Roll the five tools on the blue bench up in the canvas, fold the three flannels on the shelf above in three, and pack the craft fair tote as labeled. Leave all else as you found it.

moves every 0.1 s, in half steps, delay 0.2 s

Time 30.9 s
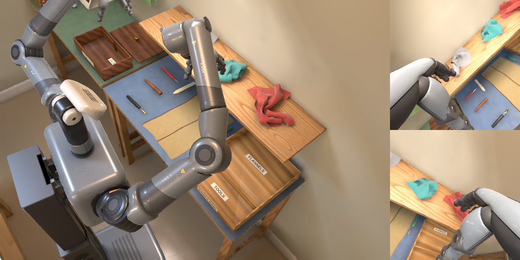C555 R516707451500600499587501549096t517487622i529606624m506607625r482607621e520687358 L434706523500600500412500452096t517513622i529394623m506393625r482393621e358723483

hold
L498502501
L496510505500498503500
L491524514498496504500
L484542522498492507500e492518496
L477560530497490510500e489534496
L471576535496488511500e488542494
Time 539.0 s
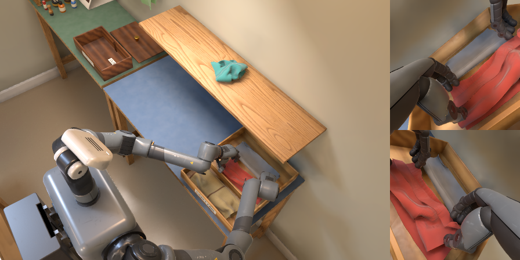C555 R591845411499600500536500593033t517522623i526572624m506572624r485573621e539774314 L557847445511599502419510442044t517484623i526423625m506423624r485423621e442794434

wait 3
R500500500t500503500i500498500m500498500r500497500
R501502502t500505500i500496500m500496500r500494500
Rm500496500
R500502503t500504500i500496500m500496500r501494500
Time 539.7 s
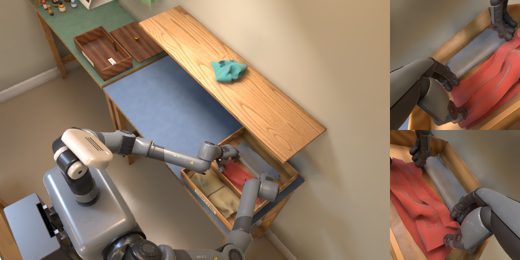C555 R591846411500600500536500593031t517523624i526571624m506571624r485571621e538774315 L557847445511599502419510442044t517484623i526423625m506423624r485423621e442794434

Rt500504500i500496500m500496500r501494500
Rm500496500r501494500
Rt500503500i500496500m500495500r501494500
Rt500504500i500496500m500495500r501494500
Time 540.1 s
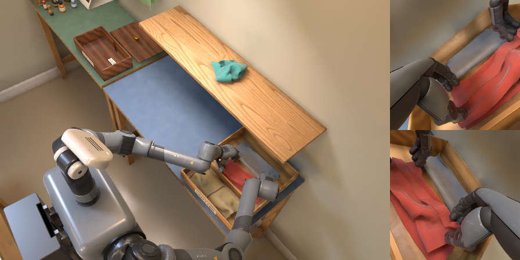C555 R591846412500600500536500593022t517528623i525567624m506567624r486564621e538774315 L557847445511599502419510442044t517484623i526423625m506423624r485423621e442794434

Rm500495500r501494500
Rt500504500i500496500m500495500r501494500
Rt500504500i500496500m500495500r501494499
Rt499504500i500496500m500495500r501494499
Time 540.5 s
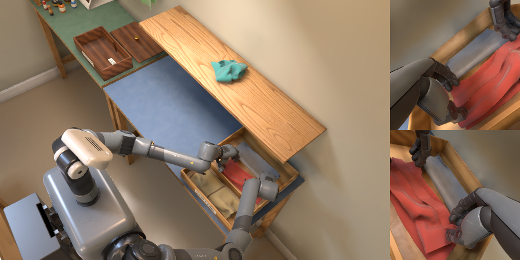C555 R591846411500600500536500593013t517532624i525562624m506561624r487557621e538774315 L557847445511599502419510442044t517484623i526423625m506423624r485423621e442794434

Rt499504500i500496500m500495500r501494500
Rt500505500i500496500m500495500
Rt500505500i500496500m500495500
R500500500t500505500i500495500m500495500
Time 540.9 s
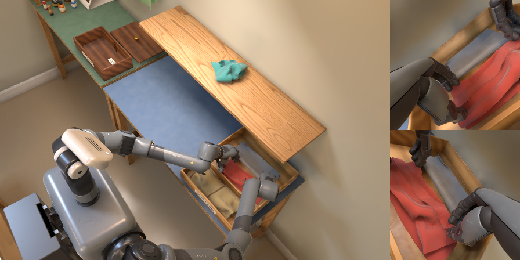C555 R591846411500600500536500593002t517537624i524557624m506554625r487549621e538774315 L557847445511599502419510442044t517484623i526423625m506423624r485423621e442794434

Rt500506500i500495500m500494500
Rt500508499i499494499m500495499
Rt501504499i499493499
R500498500t502515495i499493498m500494497
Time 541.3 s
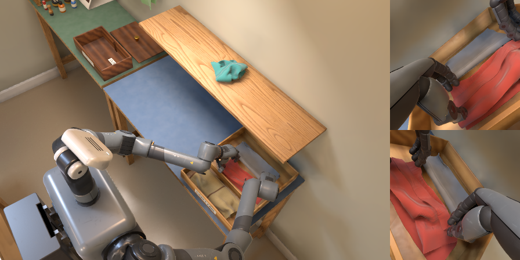C555 R591846411500600500536500593000t516538625i524555625m506551626r487547621e538774315 L557847445511599502419510442044t517484623i526423625m506423624r485423621e442794434

R500494500t503526489i499488495m500490495
R503488500500502500500t505536482i499483491m500487493
R503484500502504499500
R503482500503504498500
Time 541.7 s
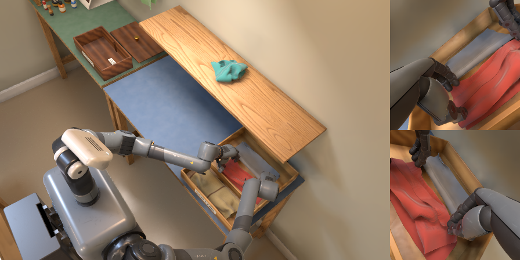C555 R591846411500600500536500593000t516542624i524550625m506550626r487547621e538774315 L557847445511599502419510442044t517484623i526423625m506423624r485423621e442794434

R503482500503504498500
R504482499502504499500
R503484500502504499500
R503486500
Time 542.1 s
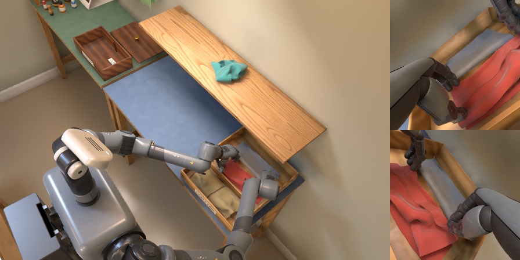C555 R592842412501600502539498592000t516543624i524550624m506550626r487547621e539774313 L557847445511599502419510442044t517484623i526423625m506423624r485423621e442794434

hold
R500496500
hold
hold
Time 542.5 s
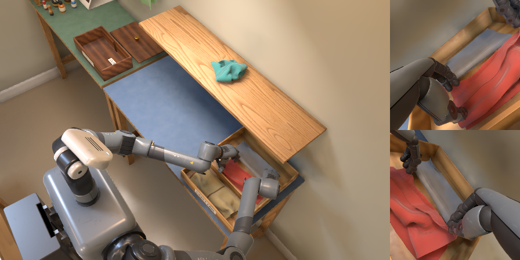C555 R592839412501600502540497591000t516543624i524550624m506550626r487547621e539773312 L557847445511599502419510442044t517484623i526423625m506423624r485423621e442794434

hold
R503498500501504502500
R506494501501506502500
R508492501500508500500
R511492502499510498500
R511492502500512500500
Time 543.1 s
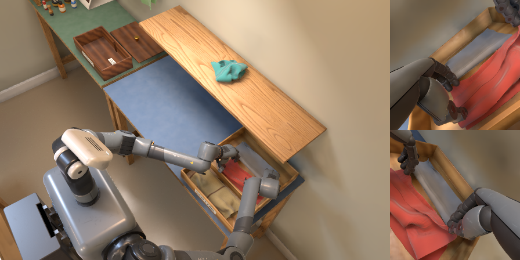C555 R593839412501600503543497590000t516543624i524550624m506550626r487547621e539773312 L557847445511599502419510442044t517484623i526423625m506423624r485423621e442794434

R512490503500512500500
R512490503500510500500
R512492503500510500500
R514494502497510500500
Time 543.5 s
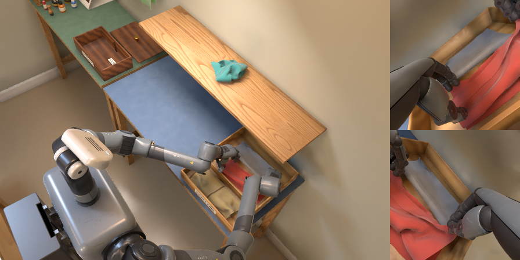C555 R595837412501600503550497587000t516543624i524550624m506550626r487547621e539773313 L557847445511599502419510442044t517484623i526423625m506423624r485423621e442794434

R512494503497510500500
R511496504498510501500
R511498504498508501500
R511498504498508501500
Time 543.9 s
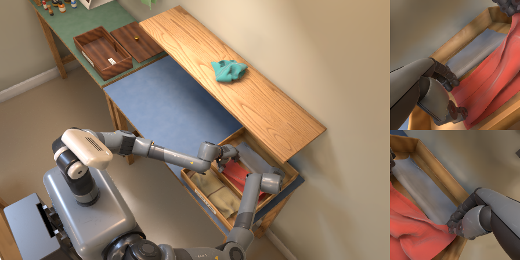C555 R598836413501600501556498583000t516543624i524550624m506550626r487547621e539773316 L557847445511599502419510442044t517484623i526423625m506423624r485423621e442794434

R510498503498506501500
R506498501498504501500
hold
hold
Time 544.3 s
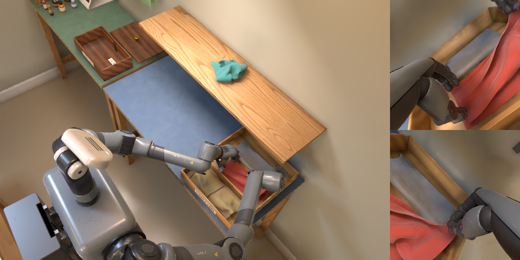C555 R601835414500600500561500579000t516543624i524550624m506550626r487547621e539772319 L557847445511599502419510442044t517484623i526423625m506423624r485423621e442794434

hold
hold
hold
R500500500500498500500 L503498498
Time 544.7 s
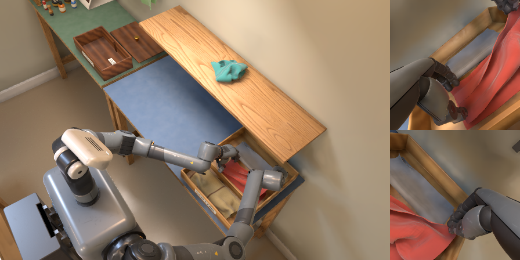C555 R601835414499600500561501579000t516543624i524550624m506550626r487547621e539772320 L557847445511599502419510442044t517484623i526423625m506423624r485423621e442794434

R500500500500496500500 L508496494499498498500
R500498500501492502500 L512494489499496498500
R500498500501490502500 L514494485500494500500
R502498499501488502500 L517494482501494502500
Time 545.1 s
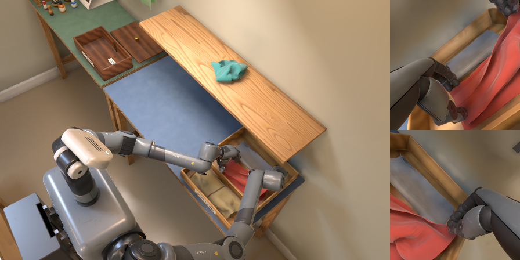C555 R601835414499600500559501581000t516543624i524550624m506550626r487547621e539771320 L559846444512599502420511441044t517484623i526423625m506423624r485423621e443794433

R502500499502488503500 L520496480500496500500e523492490
R500500500502488503500 L523498480
R500500500501488502500 L521500481500498500500
R500500500500486503500 L523500477
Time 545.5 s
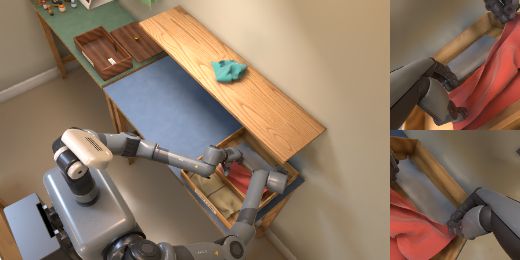C555 R601835413497600501553500585000t516543624i524550624m506550626r487547621e539771320 L562845440512599502422510439044t517484623i526423625m506423624r485423621e447793431

R500500500501486504500 L523498477
R500500500501490502500 L521502479
R500498500501492502500 L521504484
L516506491
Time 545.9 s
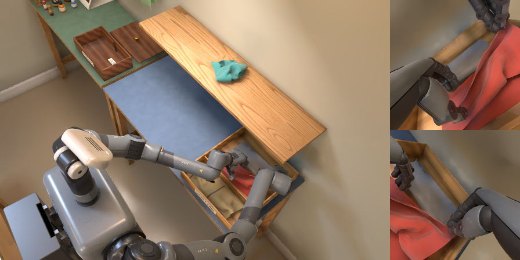C555 R601835414495600501544501590000t516543624i524550624m506550626r487547621e539769322 L567846436511599502422510438044t517484623i526423625m506423624r485423621e452792427

R498498501500498500500 L512508496
R499500498500498500500 L508508501
L507506502
L508504504
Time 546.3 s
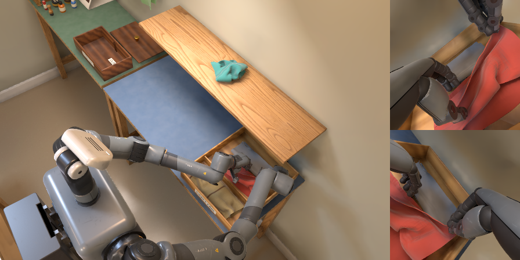C555 R601835414495600502541500591000t516543624i524550624m506550626r487547621e539769323 L571847434511599502422510438044t517484623i526423625m506423624r485423621e456790424

L509502506
L510500510
L512500509
L510500507
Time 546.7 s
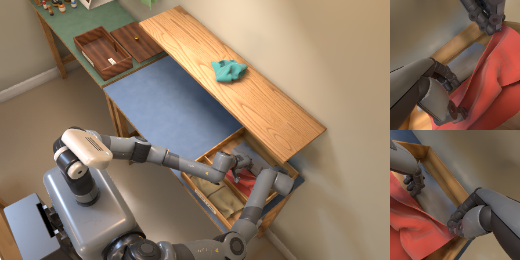C555 R601835414495600502541500591000t516543624i524550624m506550626r487547621e539769323 L572848435511599502422510438044t517484623i526423625m506423624r485423621e458789423

L506500505
L505498504
hold
hold
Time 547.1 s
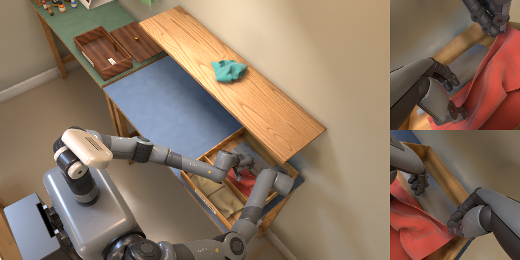C555 R601835414495600502541501591000t516543624i524550624m506550626r487547621e539769323 L575848437511599502422510438044t517484623i526423625m506423624r485423621e461787422

hold
L500500503502500499500
L502498503503500498500
L502498503504500495500
L502496503505500494500
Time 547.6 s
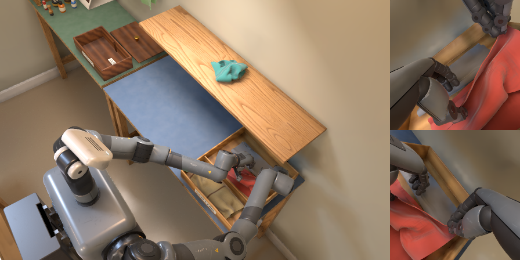C555 R601835414495600502541501591000t516543624i524550624m506550626r487547621e539769323 L575848437512599503422511438044t517484623i526423625m506423624r485423621e461787422

L502498506505500494500
L502496506505500494500
L500498507504500495500
L498498511
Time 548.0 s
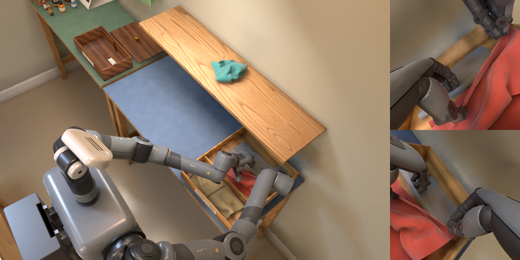C555 R601835414495600502541501591000t516543624i524550624m506550626r487547621e539769323 L576847439517598507423517439044t517484623i526423625m506423624r485423621e460788422

L495498514
L494498512
L494500512
L496500511
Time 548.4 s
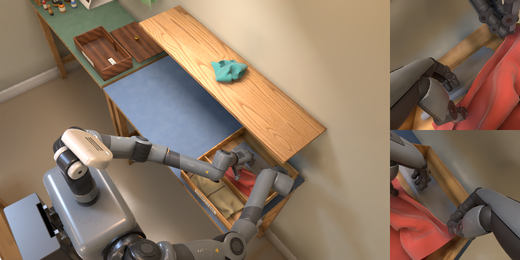C555 R601835414495600502541501591000t516543624i524550624m506550626r487547621e539769323 L575847441518598507423519439044t517484623i526423625m506423624r485423621e459788423

R500500500
L498500501
hold
hold
hold
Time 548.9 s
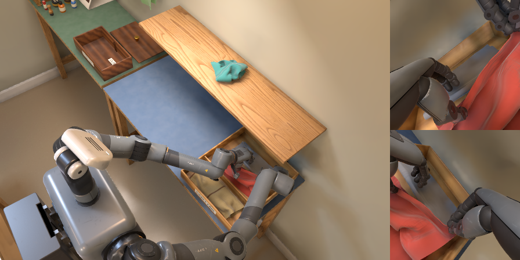C555 R601835414495600502541501591000t516543624i524550624m506550626r487547621e539769323 L574847443518598507423519439044t517484623i526423625m506423624r485423621e458789424

L497500502
L494500505
L492500509
L490498510
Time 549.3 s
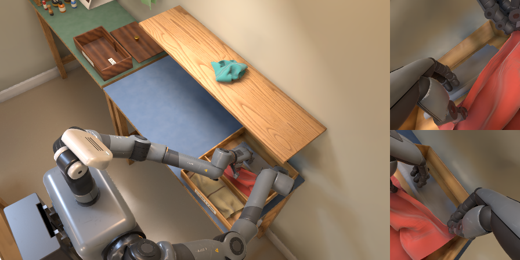C555 R601835414495600502541500591000t516543624i524550624m506550626r487547621e539769323 L574847443518598507423519439044t517484623i526423625m506423624r485423621e457789425

L487500512
L487500512
L487502512
L487500512e486502515
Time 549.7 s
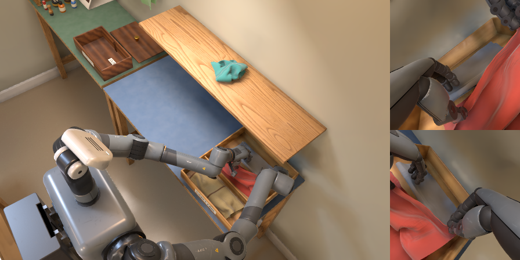C555 R601835414495600502541500591000t516543624i524550624m506550626r487547621e539769323 L572847445518598507423519439044t517484623i526423625m506423624r485423621e455790426

L488500511e488500514
L492500509e490500510
L494500505
L497500502
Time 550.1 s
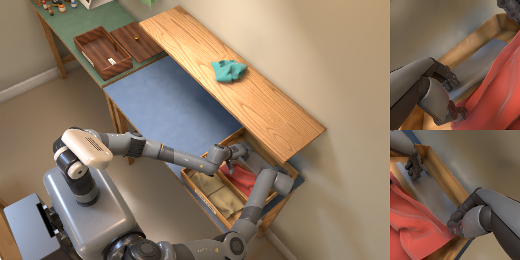C555 R601835414495600502541501591000t516543624i524550624m506550626r487547621e539769323 L569847448518598507423519439044t517484623i526423625m506423624r485423621e453790429

hold
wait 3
L496500501t500497500i500503500m500502500r500503500
L493500500t500495500i500505500m500504500r500505500
L490500503m500504500r500505500
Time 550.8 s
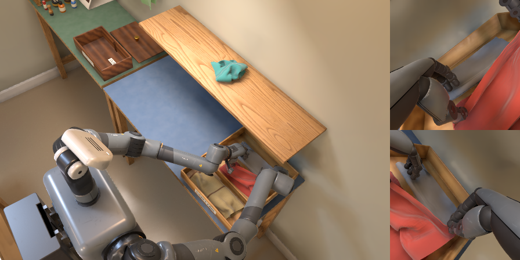C555 R601835414495600502541501591000t516543624i524550624m506550626r487547621e539769323 L569847448518598507423519439044t517483623i526423625m506423624r485423621e452790430

L490500503t500496500i500505500m500504500r500505500
L490502503498500501500t500497500i500505500m500504500r500505500
L492502499t500497500i500505500m500504500r500505500
L492502499t500497500i500505500m500504500r500505500
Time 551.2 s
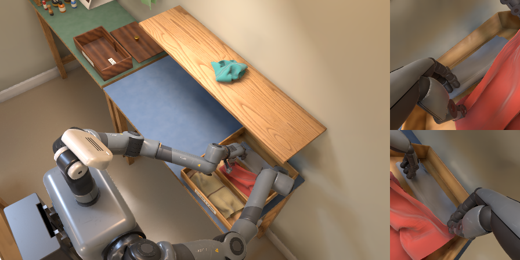C555 R601835414495600502541500591000t516543624i524550624m506550626r487547621e539769323 L567847449518598508423519439034t517479623i526428625m506427624r485428621e450791431

L492500499t500497500i500505500m500504500r500506500
L493500498t500496500i500505500m500504500r500506500
L493502498498500501500i500505500m500504500r501506500
L493502498t499496500i500505500m500504500r501506500
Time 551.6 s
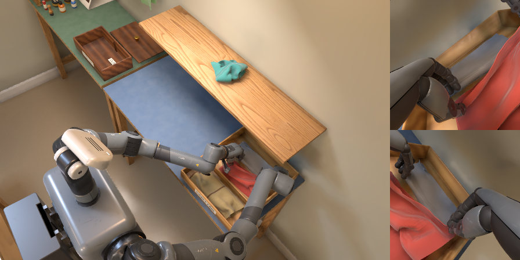C555 R601835414495600502541501591000t516543624i524550624m506550626r487547621e539769323 L565847448518598507423518439024t517475623i525435625m506433624r486435621e448792431

L496500498t499496500i500505500m500504500r501506500
L496500495t500496500i500505500m500504500r501506500
L496500495t500496500i500505500m500504500r501506500
L495500496500500503500t500496500i500505500m500504500r501506500
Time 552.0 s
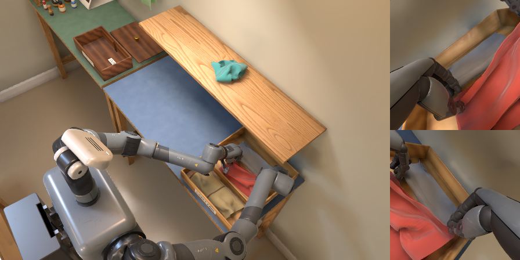C555 R601835414495600502541501591000t516543624i524550624m506550626r487547621e539769323 L564848448517598506423517439014t517471623i525441625m506438624r487443621e447793431

L495502496t500496500i499505500m500504500r501506499
Lt500495500i499506500m500504500r500505499
Lt500495500i499506499m500504500
Lt500495500i500505499m500505500
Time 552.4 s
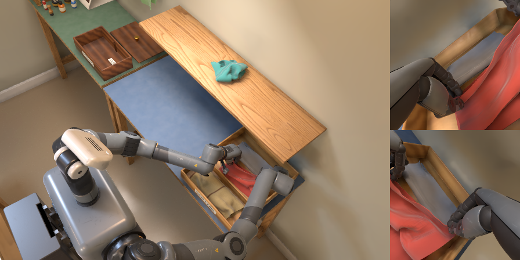C555 R601835414495600502541501591000t516543624i524550624m506550626r487547621e539769323 L563848447516599506423516439006t517467623i524446625m506442624r487449621e447793432

L500500500t500495500m500505500
Lt500494500m500505500
Lt500493500m500505500
Lt501491497i500505498m500502499
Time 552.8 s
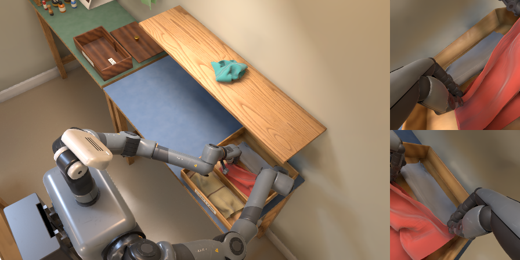C555 R601835414495600502541500591000t516543624i524550624m506550626r487547621e539769323 L563848447516599506423516439000t517463624i524449625m506447625r487452621e447793432

Lt503478492i499513495m500506497
Lt505468485i499518492m500510495
Lt506467483i498520490m500510495
Lt506469484
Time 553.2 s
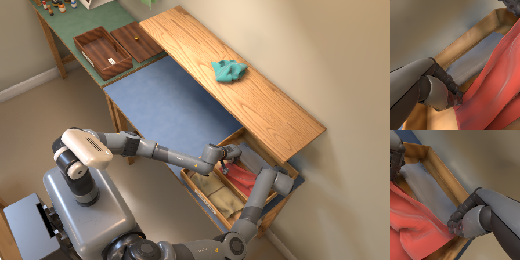C555 R601835414495600502541500591000t516543624i524550624m506550626r487547621e539769323 L563848447516599506423516439000t516459624i524451625m506450625r487452620e447793432

hold
hold
hold
L500498500
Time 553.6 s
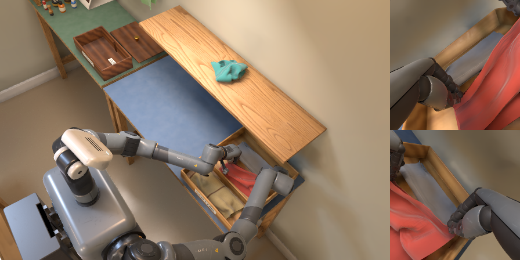C555 R601835414495600502541500591000t516543624i524550624m506550626r487547621e539769323 L563848447516599506423516439000t515456623i524451624m506451625r487452621e447793432

L500494500
L500490503
L501486502
L500484500
L500484500
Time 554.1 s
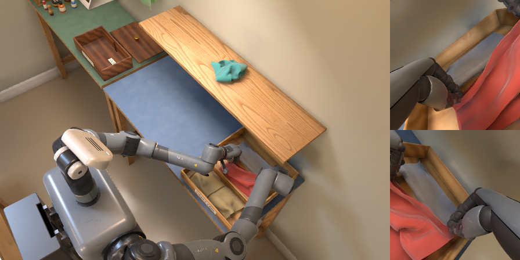C555 R601835414495600502541501591000t516543624i524550624m506550626r487547621e539769323 L563847447516599506423516439000t515456623i524451624m506450625r487452620e446793432

L500486500
L501488502
L501492502
hold
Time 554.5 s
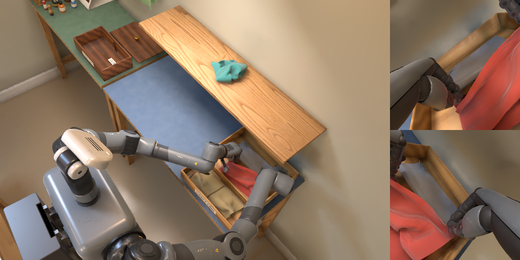C555 R601835414495600502541501591000t516543624i524550624m506550626r487547621e539769323 L563843447516599506423516439000t515456623i524451624m506450625r487452620e446792433

Lt502500500i500499500m500499500r500496500
hold
Lt502498499
Lt501494498i500503499m500501499
